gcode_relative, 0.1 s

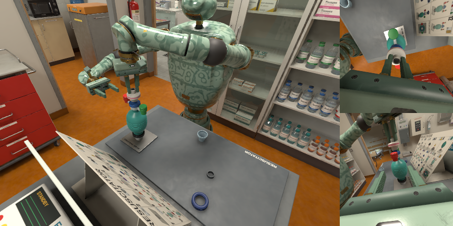R 556 -168 209, 1 100 0, 100 -1 0, 60. L 560 11 293, -1 -3 -100, 88 -47 1, 21. Base. Camera 925 489 625, -62 -49 -61, -63 77 2

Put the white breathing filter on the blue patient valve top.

T2 G91 G1 X-0.2 Y-0.5 Z-2.9 A0.1 B0.0 C0.0 S18.3
